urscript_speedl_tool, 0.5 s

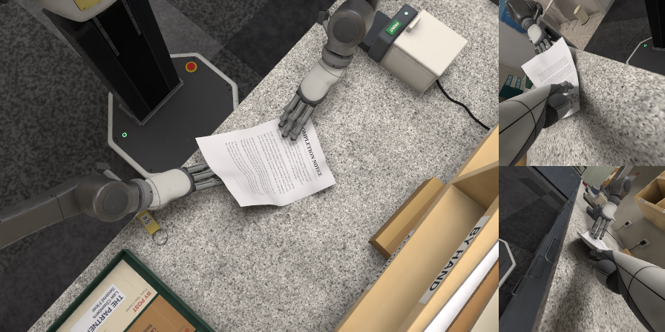R -155 933 152, 12 98 -13, 87 -4 50, 39, tips 30 105 101, 29 155 105, 4 165 110, -19 156 105. L 165 934 374, 30 95 -12, 75 -16 64, 39, tips 30 -105 101, 28 -155 104, 5 -165 110, -19 -156 105. Camera 953, -1 97 23, 100 1 0

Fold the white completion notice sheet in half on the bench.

speedl(in_tool([0.002, -0.003, 0.003, 0.00, 0.00, 0.00]), a=5) # right
rq_move(157) # right
set_thumb([0.000, 0.000, 0.000]) # right
set_index([0.000, 0.000, 0.000]) # right
set_middle([0.000, 0.000, 0.000]) # right
set_ring([0.000, 0.000, 0.000]) # right
speedl(in_tool([-0.072, -0.041, -0.012, 0.05, -0.03, 0.16]), a=5) # left
rq_move(160) # left
set_thumb([0.000, 0.000, 0.000]) # left
set_index([0.000, 0.000, 0.000]) # left
set_middle([0.000, 0.000, 0.000]) # left
set_ring([0.000, 0.000, 0.000]) # left
